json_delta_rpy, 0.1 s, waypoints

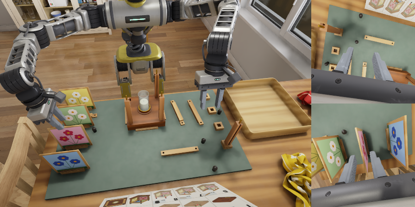R 568 -329 196, 0 17 -99, 100 -1 0, 30. L 618 201 258, 29 -1 -96, -1 -100 0, 42. Base. Camera 993 -46 732, -65 10 -75, 15 99 0

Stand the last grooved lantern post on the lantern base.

{"right": {"position": {"x": 0.0, "y": 0.0, "z": 0.1}}, "left": {"position": {"x": 23.3, "y": 59.1, "z": -1.2}, "rotation": {"roll": 0.3, "pitch": 2.0, "yaw": -0.1}}}
